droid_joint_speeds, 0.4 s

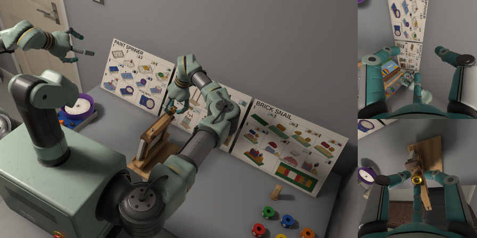R joints 92 12 -92 66 -109 94 -13, 598 -3 299, 1 21 -98, -78 -61 -14, 34, tips 0 -25 147, 22 13 146, -22 12 147. L joints 120 81 -97 129 -129 73 60, 507 360 502, 81 -14 -58, 56 51 66, 82, tips 0 49 147, 42 -24 147, -42 -24 147. Torso joints 498. Camera -224 -400 1129, 65 29 -70, 46 -88 7

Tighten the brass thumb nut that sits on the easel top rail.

[0.07, 0.00, -0.15, 0.02, 0.16, -0.13, -2.05, 0.76, 0.000, 0.000, 0.000, 0.000, 0.000, 0.000, 0.000, 0.000, 0.000, 0.00, 0.00, 0.00, 0.00, 0.00, 0.00, 0.00, 0.42, 0.000, 0.000, 0.000, 0.000, 0.000, 0.000, 0.000, 0.000, 0.000, 0.000]
